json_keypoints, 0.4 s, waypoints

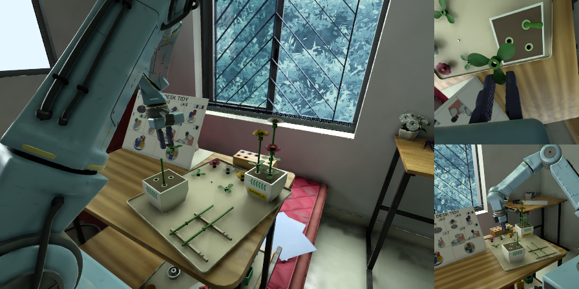R 488 193 964, -4 -17 -98, -97 24 -1, 17. Camera 42 -266 1232, 79 47 -40, 52 -86 0
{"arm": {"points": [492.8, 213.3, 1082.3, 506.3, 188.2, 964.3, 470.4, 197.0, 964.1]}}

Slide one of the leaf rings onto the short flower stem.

{"arm": {"points": [430.8, 208.6, 1103.5, 443.3, 184.8, 985.2, 409.1, 192.3, 985.3]}}
